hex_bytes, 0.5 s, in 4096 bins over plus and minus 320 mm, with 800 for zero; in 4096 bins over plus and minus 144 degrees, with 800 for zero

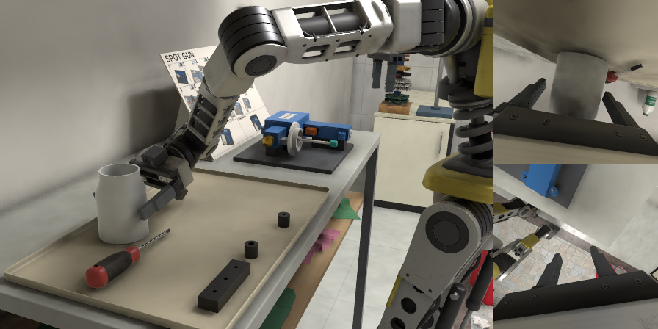R 383 220 1387, 0 100 0, -32 0 95, 54. L -210 327 782, -58 34 -74, 79 0 -61, 108. Base. Camera 391, 0 31 95, 100 -1 0

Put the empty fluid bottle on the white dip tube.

80080080080080080082D7E07FF7F1800800800449800800800
